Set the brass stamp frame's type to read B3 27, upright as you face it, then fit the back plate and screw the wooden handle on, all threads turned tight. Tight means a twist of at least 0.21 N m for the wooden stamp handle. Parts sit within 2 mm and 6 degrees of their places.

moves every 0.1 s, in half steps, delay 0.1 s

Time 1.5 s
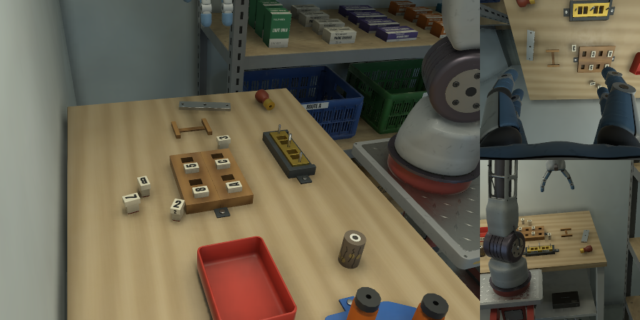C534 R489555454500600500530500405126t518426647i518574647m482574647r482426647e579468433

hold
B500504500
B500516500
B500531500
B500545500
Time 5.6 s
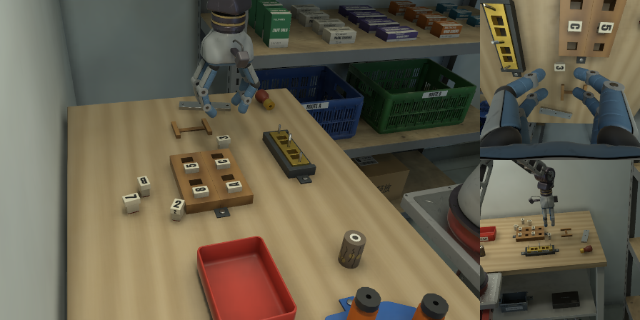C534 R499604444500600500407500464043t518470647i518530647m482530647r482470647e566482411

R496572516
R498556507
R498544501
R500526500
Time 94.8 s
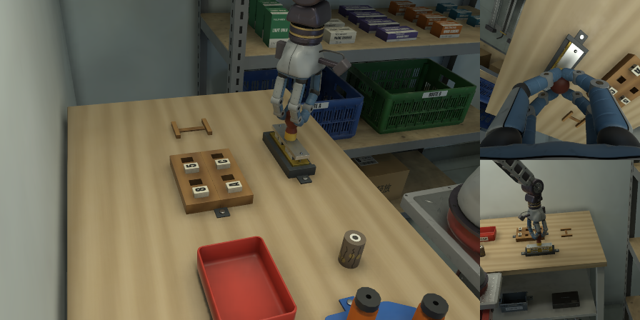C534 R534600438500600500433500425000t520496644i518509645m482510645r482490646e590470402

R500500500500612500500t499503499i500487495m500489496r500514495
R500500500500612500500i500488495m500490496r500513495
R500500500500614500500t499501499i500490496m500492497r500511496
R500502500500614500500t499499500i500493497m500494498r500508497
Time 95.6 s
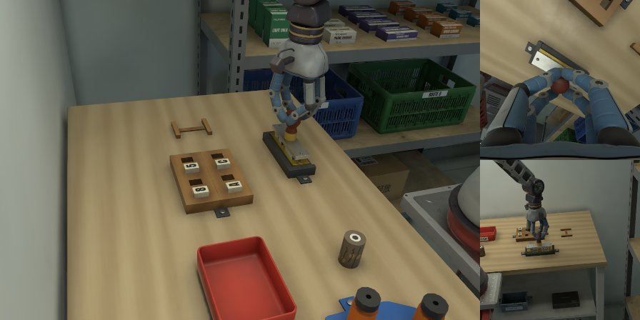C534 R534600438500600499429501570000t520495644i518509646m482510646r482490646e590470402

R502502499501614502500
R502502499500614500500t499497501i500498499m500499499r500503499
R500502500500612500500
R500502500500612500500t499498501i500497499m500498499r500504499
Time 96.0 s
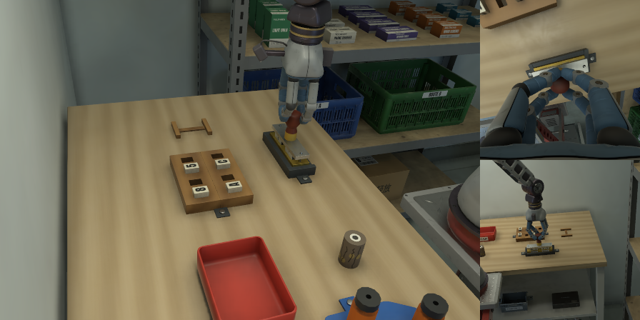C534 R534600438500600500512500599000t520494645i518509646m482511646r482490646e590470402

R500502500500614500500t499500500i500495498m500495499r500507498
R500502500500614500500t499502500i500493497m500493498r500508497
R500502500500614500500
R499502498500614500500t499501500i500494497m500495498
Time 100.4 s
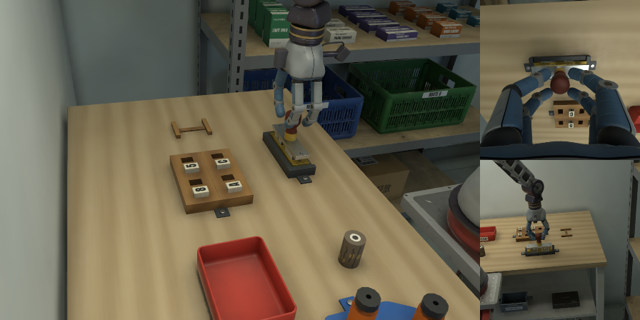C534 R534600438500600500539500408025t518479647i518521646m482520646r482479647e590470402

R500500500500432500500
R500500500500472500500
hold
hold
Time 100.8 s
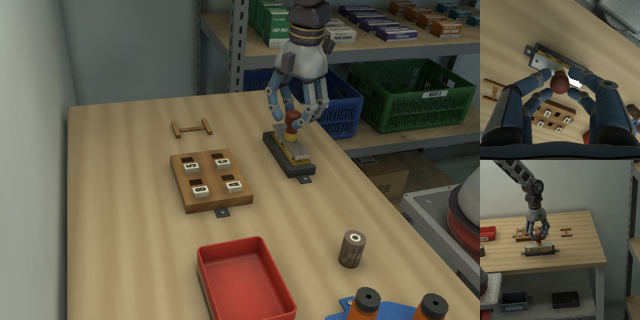C534 R534600438500600500573500431025t518479647i518521646m482520646r482479647e590470402

R500500500500504500500t500503499i500499500m500499500r500502500
Rt500506499i500495500m500496500r500505500
R500500500500504500500t500505500
Rt500504500i500495500m500496500r500505500
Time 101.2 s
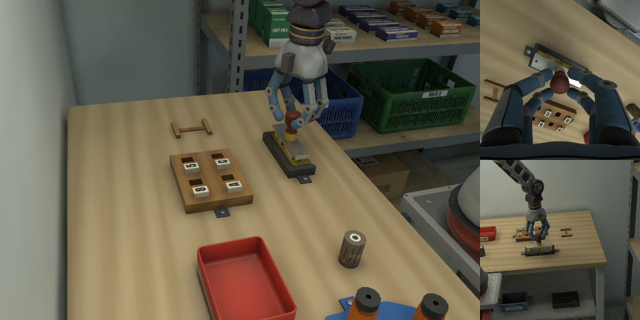C534 R534600438500600500572500430019t518483646i518518647m482518646r482482647e590470402

Rt500504500i500495500m500496500r500505500
Rt500505500i500495500m500496500r500505500
Ri500495500m500496500r500505500
R500500500500504500500t500499500m500496500r500501500
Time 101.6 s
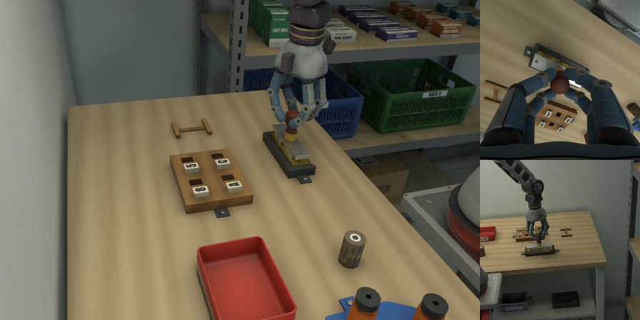C534 R534600438500600500571500430009t518488647i518513647m482514646r482487647e590470402

R500500500500522500500t500509495i500486493m500486494r500515493
R500500500500548500500t500519490i500473485m500474486r500528485
R500500500500578500500t500517492i500478488m500478489r500524487
R500498500500600500500t499511495i500481490m500482490r500520489
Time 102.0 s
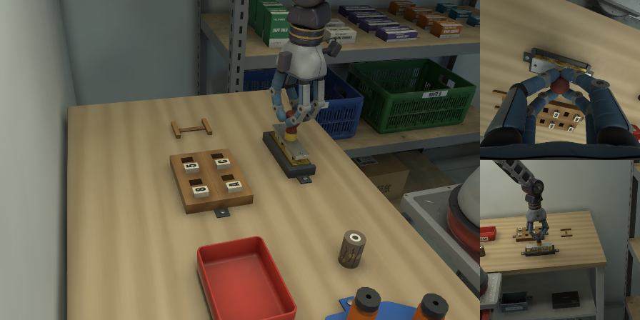C534 R534601438500600500553500415000t519494644i518509645m482510645r482490646e590470402

R500498500500610500500t499508496i500482491m500483491r500519490
R500498500500612500500
R500498500500614500500t499509495i500480490m500481490r500521489
R500498500500614500500t499511495i500479489m500479489r500523488
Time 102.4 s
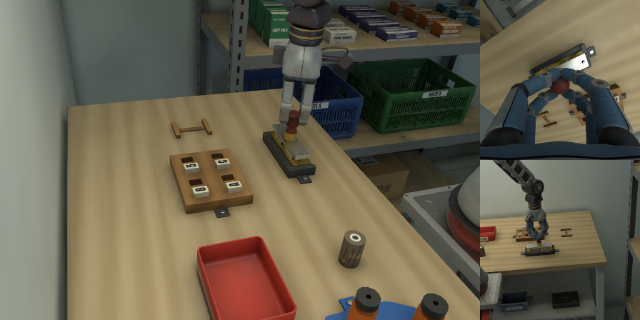C534 R534601438500600500468500405000t519494644i518509645m482510645r482490646e590470402

R500498500500614500500t499511494i500478488m500479488r500524487
R500498500500612500500m500479489r500523488
R500498500500612500500t499510495i500480489m500480489r500522488
R500498500500614500500t499507497i500484492m500484492r500518491
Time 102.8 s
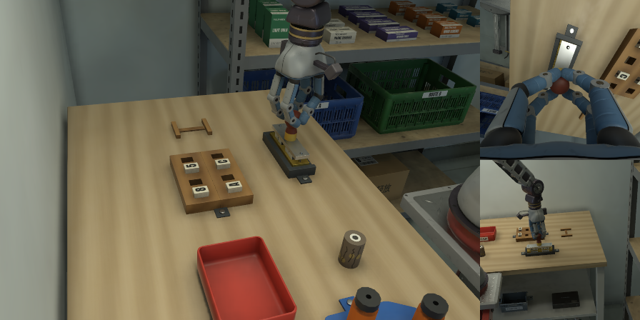C534 R534601438500600500414500449000t520495643i518509645m482510645r482490646e590470402

R501498502498614501500t499505497i500486493m500486493r500516492
R500498500498614501500t499506497i500484492m500485492r500518491
R500498500500614500500t499507496i500483491m500483491r500519490
R500500500500614500500t499508496i500482491m500482491r500520490
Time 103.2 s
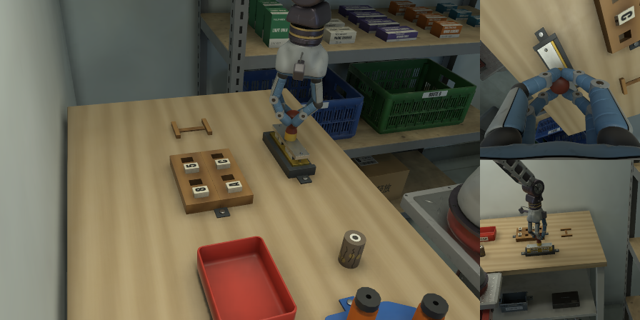C534 R534601438500600500404500528000t520495644i518509645m482510645r482490646e590470403

R502498499500612500500
R502498499500612500500i500481490
R500500500500614500500t499506497i500485492m500485492r500517491
R500500500498614501500t499504498i500487494m500487494r500515493
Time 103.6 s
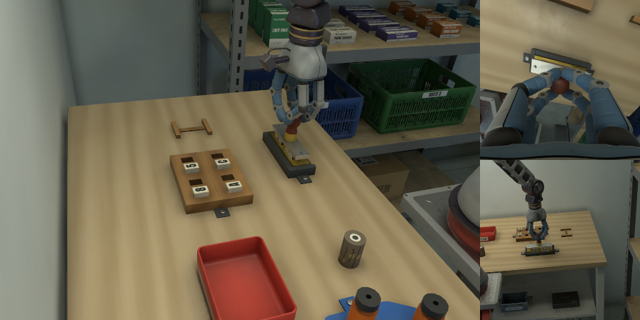C534 R534601438500600500453500588000t520495643i518509645m482510645r482490646e590470402

R500498500498614501500t499506498i500485493m500485493r500517492
R500498500500614500500t498508496i500482491m500483491r500519490
R500500500500614500500i500481490m500482490r500520489
R500500500500612500500i500482491m500483491r500519490
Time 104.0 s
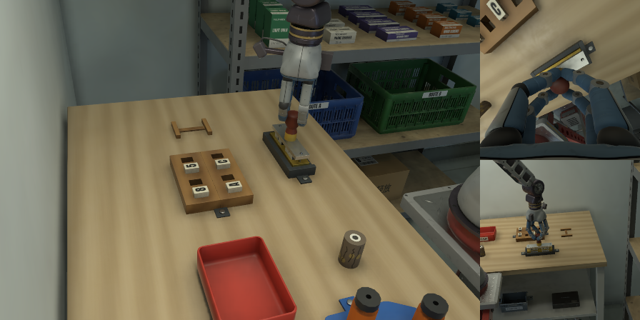C534 R534601438500600500532500595000t520495644i518509645m482510645r482490646e590470403

R500500500500612500500t499507497i500483492m500484492r500519491
R499500498500614500500r500518491
R499500498500614500500t499505497i500486493m500486493r500516492
R500500500500614500500t499506497i500484492m500485493r500518492
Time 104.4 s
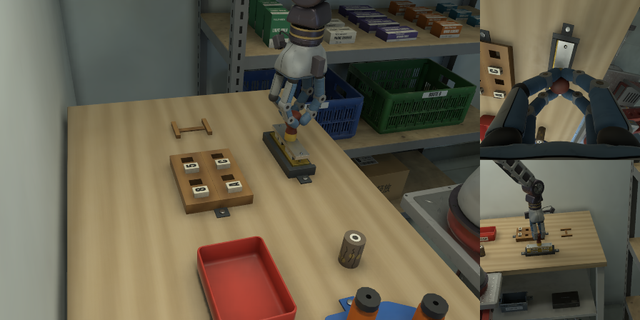C534 R534601438500600500591500542000t520495644i518509645m482510645r482490646e590470403

R500500500500612500500i500485493r500517492
R500500500500606500500i500484492
R500500500500568500500r500518491
R500500500500528500500t498504498i500487494m500488494r500515493
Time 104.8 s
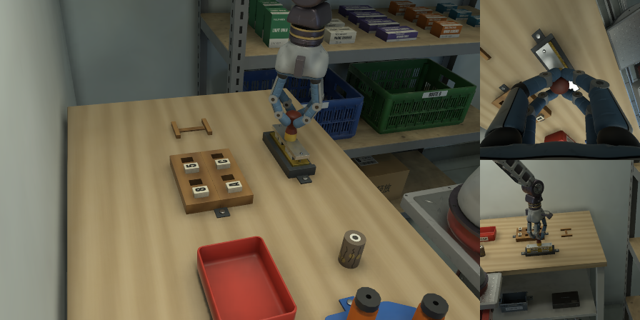C534 R534601438500600500595500468000t520495644i518509645m482510645r482490646e590470402

Rt498502499i500490496m500491496r500512495
hold
hold
R498500501500496500500t499499500i500495497m500495498r500507497
R498500501500492500500t499491502i500504500m500504500r500497499
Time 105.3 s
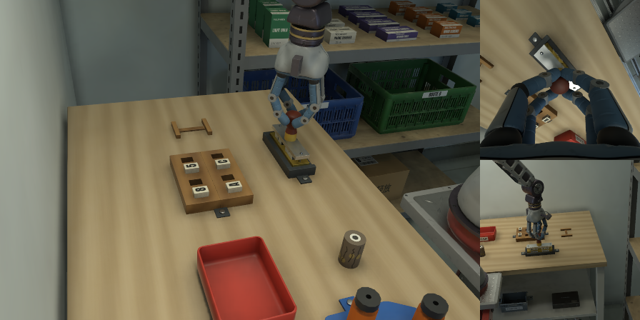C534 R534601438500600500593500463000t520494644i518509645m482510645r482490646e590470402

R500500500500480500500t499486502i500511501m500510501r500491500
R500500500500464500500t499486503i500512502m500511502r500490501
R500500500500432500500i500511501m500509501r500490501
R500500500500404500500t500497501i500504501m500504501r500496501
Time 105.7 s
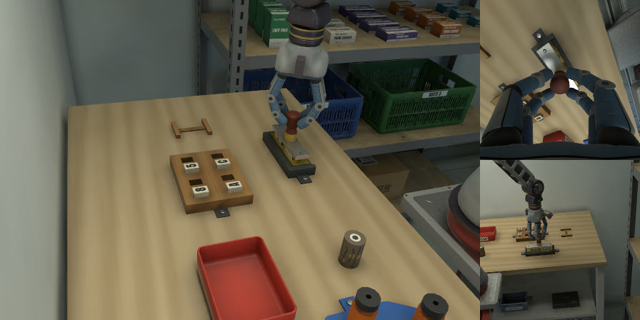C534 R534601438500600500598500482023t519480647i518519647m482519646r482482646e590470402

R500500500500390500500t500500499m500501500
R500500500500386500500t500501500i500499500m500499500
R500500500501386502500r500501500
R500500500501386502500
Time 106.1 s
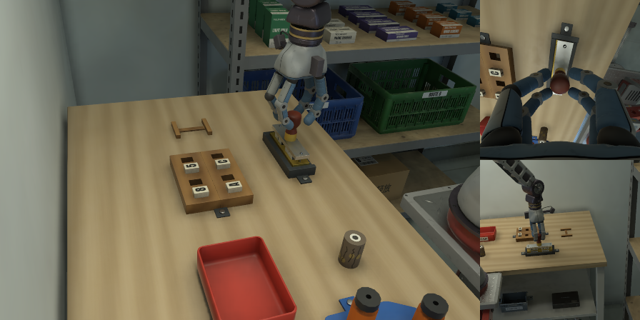C534 R534601438500600500582500557026t519479647i518521647m482521647r482479647e590470403

R500500500502386499500
R500500500502384499500
R500500500500384500500
R500500500500386500500
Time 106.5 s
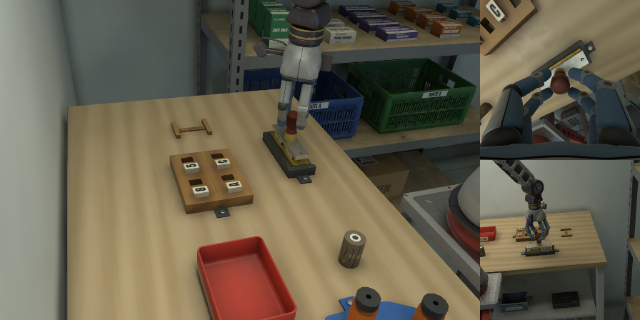C534 R534601438500600500514500599025t519480647i518521647m482521647r482479647e590470402

R500500500500386500500
R500500500500386500500
R500500500500386500500
R500500500500386500500
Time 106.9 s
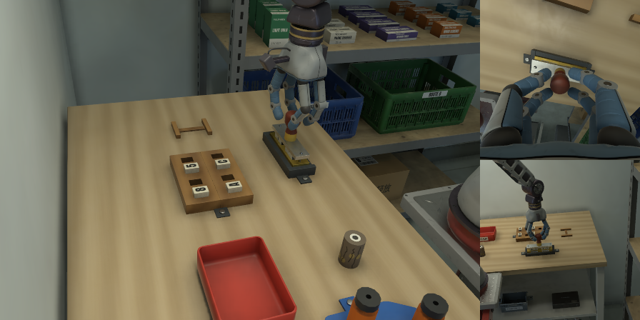C534 R534601438500600500438500578025t519480647i518521647m482521647r482479647e590470402

R500500500500386500500
R500500500500386500500
R500500500502384499500
R500500500502384499500
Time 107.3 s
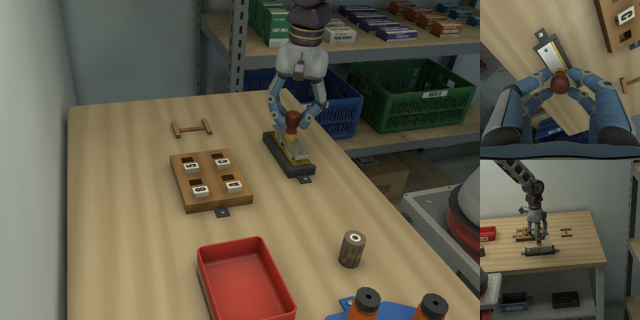C534 R534601438500600500400500508025t519480647i518521647m482521647r482479647e590470403

R500500500500386500500
R500500500500386500500
R500500500500386500500
R500500500500386500500
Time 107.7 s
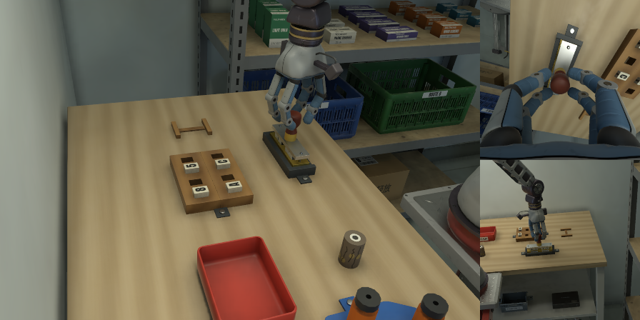C534 R534601438500600500426500432025t519480647i518521647m482521647r482479647e590470402

R500500500500386500500
R500500500502386499500
R500500500502386499500
R500500500500386500500
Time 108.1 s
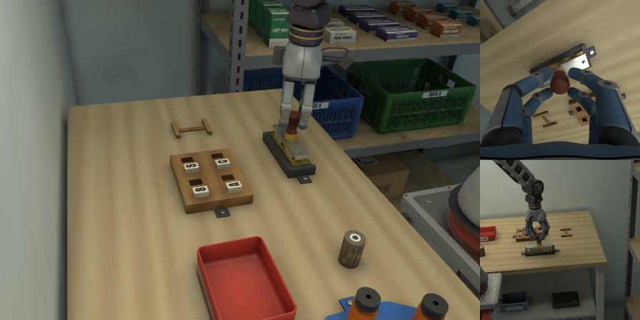C534 R534601438500600500499500400025t519480647i518521647m482521647r482479647e590470402

R500500500500386500500
R500500500500392500500
R500500500500430500500
R500500500500472500500
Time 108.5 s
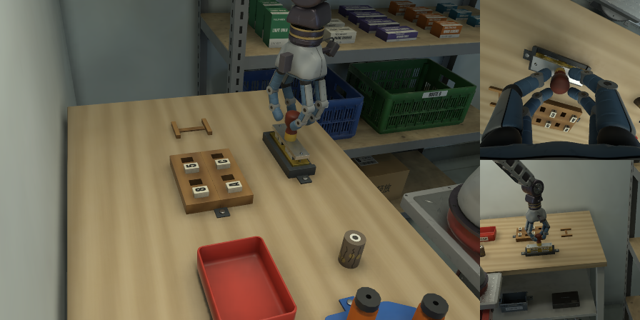C534 R534601438500600500569500428025t519480647i518521647m482521647r482479647e590470402

hold
hold
R500500500500504500500t500503500i500498500m500498500r500502500
R500500500500506500500t500506500i500494500m500495500r500505500
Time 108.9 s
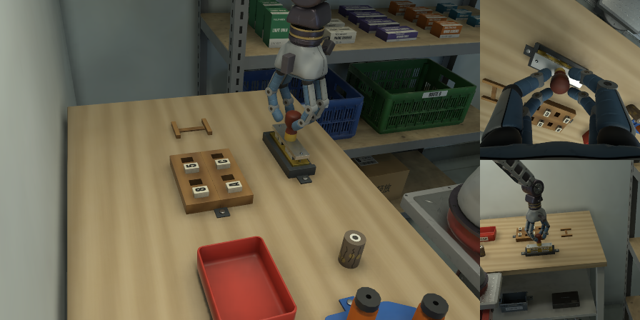C534 R534601438500600500572500431024t519480647i518521647m482520647r482480647e590470402

Rt500506500m500495500r500505500
Rt500506500i500494500m500495500r500505500
Rt500505500i500494500m500495500r500505500
Ri500495500m500495500r500505500
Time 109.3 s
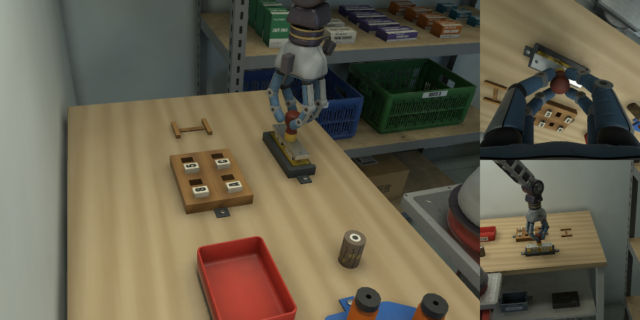C534 R534601438500600500571500430012t519487647i518515647m482515647r482485647e590470402

Rt500505498i500494498m500494498r500506498
R500500500500504500500t500511495i500486493m500486494r500514494
R500500500500524500500t500513494i500482491m500483492r500517492
R500498500500548500500i500485494m500486494r500514494
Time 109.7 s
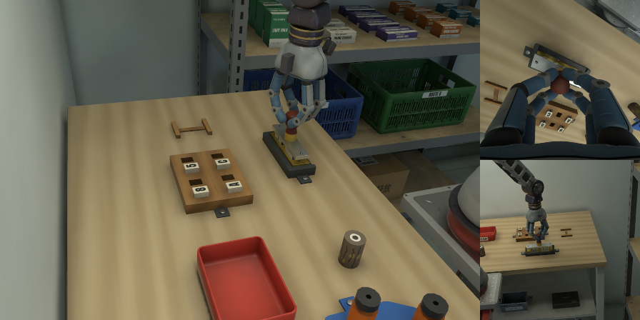C534 R534601438500600500569500428002t519491646i518510646m482510646r482490646e590470402

R500498500500576500500t499508497i500488495m500488495r500512495
R500498500500600500500m500489495r500511495
R500498500500610500500t499504498i500490496m500491496r500510496
R500498500500612500500i500491496r500509496
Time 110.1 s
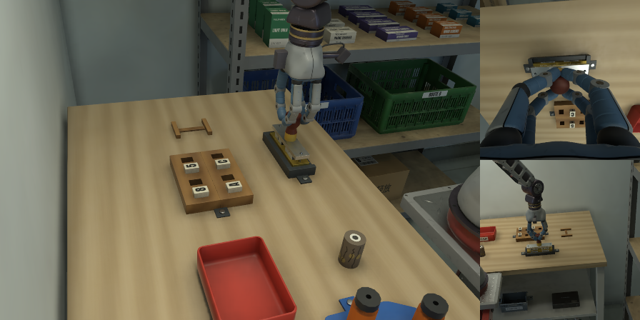C534 R534601438500600500517500402000t520494645i518509646m482510645r482490646e590470402

R500498500500614500500i500492497m500492497r500509497
R501498502500614500500t499502499i500494498m500494498r500507498
R501500502500614500500i500493498
R500500500498614501500t499504499i500492497m500493497r500508497
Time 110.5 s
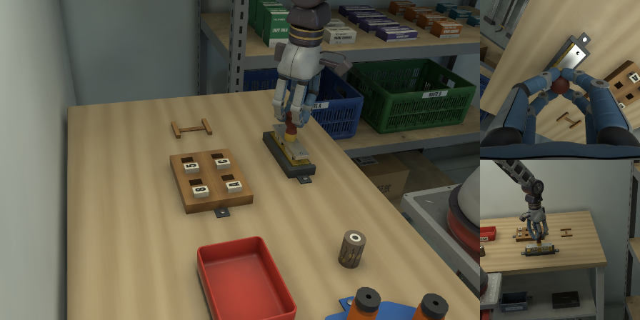C534 R534601438500600500441500419000t520493645i518510646m482510646r482490646e590470402

R500500500498614501500t499503499i500493497r500507497
R500500500500614500500i500494498m500494498r500506498
R500500500500612500500t499501499i500496498m500496498r500504498
R500500500500612500500t499500500i500497499m500497499r500503499
